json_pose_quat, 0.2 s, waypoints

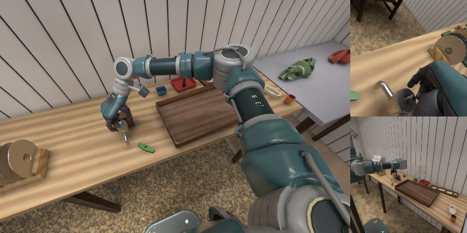R 510 55 107, 0 0 -100, -42 91 0, 36, tips 15 12 124, 15 82 126, 6 43 74, -10 40 66, -21 39 60. Base. Head -21 52. Camera 124 -30 580, 57 -22 -79, -36 -93 0
{"arm": {"position": [0.510, 0.055, 0.107], "rotation": [0.002, -0.217, 0.976, 0.002], "gripper": 0.036, "thumb": [0.015, 0.012, 0.124], "index": [0.015, 0.082, 0.126], "middle": [0.006, 0.043, 0.074], "ring": [-0.010, 0.040, 0.066], "little": [-0.021, 0.039, 0.060]}, "base": [0.000, 0.000, 0.000], "head": [-0.367, 0.909]}

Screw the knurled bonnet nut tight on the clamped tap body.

{"arm": {"position": [0.510, 0.055, 0.106], "rotation": [0.004, -0.447, 0.895, -0.004], "thumb": [0.015, 0.011, 0.124]}}
